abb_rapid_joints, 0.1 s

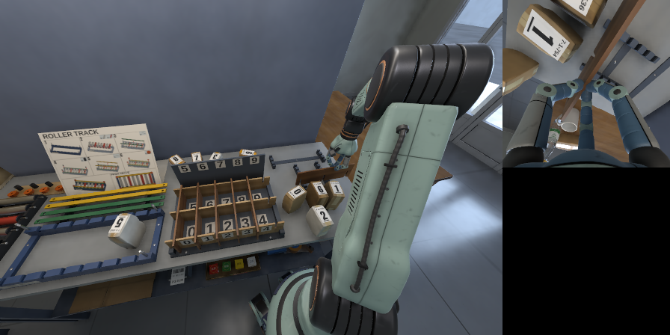R joints 53 25 98 5 56 -35, 284 -393 999, -7 3 -100, 93 -35 -7, 0, tips 0 -13 145, 5 3 146, -4 3 146. Torso joints 278. Base. Head -30 47. Camera 41 170 1528, 58 -34 -74, -51 -86 0
MoveAbsJ [52.6,25.0,97.8,4.8,56.3,-34.6], vmax, fine, tool0;
g_MoveTo 0.3;
Set_thumb [0.0,-12.6,145.4];
Set_index [5.3,3.3,145.6];
Set_middle [-4.4,3.3,146.3];
Set_torso [278.5];
Set_base [0.0,0.0,0.0];
Set_head [-30.4,47.4];

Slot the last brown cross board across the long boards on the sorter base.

MoveAbsJ [53.1,20.9,94.8,4.3,63.2,-36.1], vmax, fine, tool0;
g_MoveTo 27.2;
Set_thumb [0.0,10.8,130.6];
Set_index [-22.2,-12.7,120.7];
Set_middle [24.7,-13.7,119.1];
Set_base [-0.1,0.1,0.0];
Set_head [-30.4,47.3];
